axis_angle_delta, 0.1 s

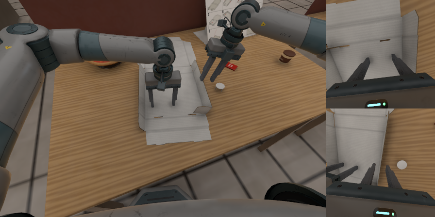R 593 -250 89, -1 22 -98, -2 -98 -22, 39. L 531 -47 15, 0 0 -100, 1 100 0, 83. Base. Head -6 54. Camera 125 -8 546, 58 -6 -82, -10 -100 0

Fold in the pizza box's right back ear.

right position: 6.8 -0.3 -0.1; rotation: -0.59 -0.79 -0.13 0.5
left position: -0.1 0.1 -1.2; rotation: 0.58 0.77 -0.26 0.3; gripper: 8.4
base: 0.0 0.0 0.0
